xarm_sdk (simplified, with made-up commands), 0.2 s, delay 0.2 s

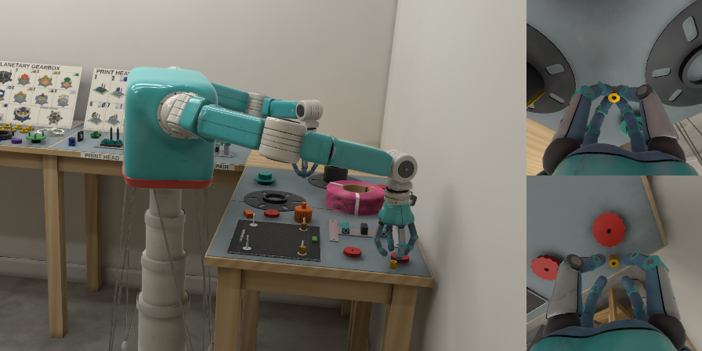R 529 -538 908, 8 -3 -100, -7 -100 3, 36, tips 0 -25 123, 25 0 123, 0 25 123, -25 0 123. L 464 77 924, 0 0 -100, -21 -98 0, 9, tips 0 12 122, 12 0 123, 0 -11 123, -10 0 123. Base. Camera -92 -1798 1471, 21 94 -28, 98 -20 6
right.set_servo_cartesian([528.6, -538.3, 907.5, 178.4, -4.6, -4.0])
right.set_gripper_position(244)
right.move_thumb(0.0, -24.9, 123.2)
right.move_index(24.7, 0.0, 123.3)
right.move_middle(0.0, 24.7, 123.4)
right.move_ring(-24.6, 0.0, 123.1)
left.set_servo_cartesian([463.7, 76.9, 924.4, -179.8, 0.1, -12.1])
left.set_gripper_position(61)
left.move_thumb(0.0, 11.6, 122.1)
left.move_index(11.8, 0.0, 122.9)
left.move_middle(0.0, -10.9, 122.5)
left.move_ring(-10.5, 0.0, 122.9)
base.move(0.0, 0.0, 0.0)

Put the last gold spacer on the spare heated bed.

right.set_servo_cartesian([528.5, -539.0, 882.1, 180.0, -0.8, -4.6])
right.set_gripper_position(128)
right.move_thumb(0.0, -16.2, 123.2)
right.move_index(15.3, 0.0, 123.4)
right.move_middle(0.0, 14.9, 123.5)
right.move_ring(-16.5, 0.0, 123.1)
left.set_servo_cartesian([463.5, 76.9, 924.5, -179.8, 0.2, -12.1])
left.set_gripper_position(0)
left.move_thumb(0.0, -2.2, 113.6)
left.move_index(-12.3, -1.0, 107.7)
left.move_middle(0.0, 12.0, 106.6)
left.move_ring(14.5, -1.0, 105.9)
